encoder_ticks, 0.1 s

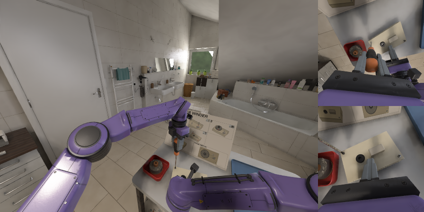R joints 107 18 69 116 24 108 86, 487 -40 56, 65 -21 -73, -32 -95 -1, 0. L joints 119 8 70 59 86 113 -36, 571 28 205, 0 0 -100, -72 -69 0, 29. Torso joints 686. Base. Camera 137 21 590, 90 21 -38, 23 -97 0
3260,2258,2833,3373,2323,3273,3026,0,3403,2133,2841,2725,3026,3328,1641,29,686,0,0,2048

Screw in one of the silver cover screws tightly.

3248,2259,2829,3364,2327,3263,3024,0,3401,2128,2834,2716,3032,3324,1183,0,686,0,0,2048
